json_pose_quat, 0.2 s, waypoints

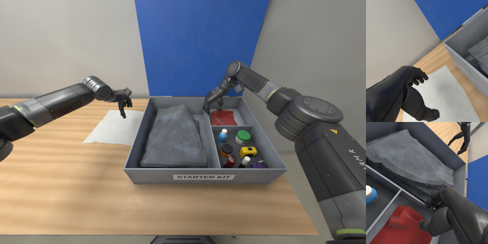R 636 -161 116, 0 -18 -98, 2 98 -18, 27, tips 15 26 125, 21 68 126, 4 68 125, -13 69 122, -28 70 109. L 657 309 108, 3 0 -100, -100 0 -3, 76, tips 15 -1 124, 21 -92 125, 4 -92 125, -13 -93 121, -27 -93 108. Base. Head 0 38. Camera 128 1 526, 72 0 -69, 0 -100 0
{"right": {"position": [0.636, -0.161, 0.116], "rotation": [0.001, -0.008, -0.996, 0.091], "gripper": 0.027, "thumb": [0.015, 0.026, 0.125], "index": [0.021, 0.068, 0.126], "middle": [0.004, 0.068, 0.125], "ring": [-0.013, 0.069, 0.122], "little": [-0.028, 0.070, 0.109]}, "left": {"position": [0.657, 0.309, 0.108], "rotation": [0.008, -0.707, 0.707, -0.011], "gripper": 0.076, "thumb": [0.015, -0.001, 0.124], "index": [0.021, -0.092, 0.125], "middle": [0.004, -0.092, 0.125], "ring": [-0.013, -0.093, 0.121], "little": [-0.027, -0.093, 0.108]}, "base": [0.000, 0.000, 0.000], "head": [0.001, 0.665]}

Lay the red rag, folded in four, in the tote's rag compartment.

{"right": {"position": [0.636, -0.156, 0.121], "rotation": [0.002, -0.008, -0.997, 0.074], "gripper": 0.032, "thumb": [0.015, 0.024, 0.125], "index": [0.021, 0.070, 0.126], "middle": [0.005, 0.073, 0.126], "ring": [-0.013, 0.070, 0.122], "little": [-0.027, 0.072, 0.109]}, "left": {"little": [-0.027, -0.094, 0.108]}, "head": [0.003, 0.664]}
